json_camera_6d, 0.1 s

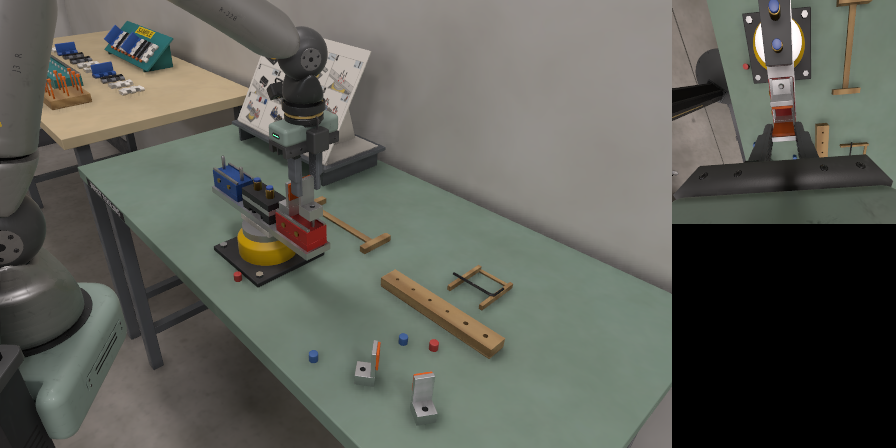R -52 -68 888, 0 84 54, 75 -35 56, 29. Base. Camera 1433, 0 -85 -53
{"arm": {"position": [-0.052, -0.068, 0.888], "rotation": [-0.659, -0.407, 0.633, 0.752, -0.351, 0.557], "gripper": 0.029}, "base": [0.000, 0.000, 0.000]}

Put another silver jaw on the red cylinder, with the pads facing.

{"arm": {"position": [-0.052, -0.057, 0.895], "rotation": [-0.658, -0.407, 0.633, 0.753, -0.351, 0.556], "gripper": 0.000}, "base": [0.000, 0.000, 0.000]}
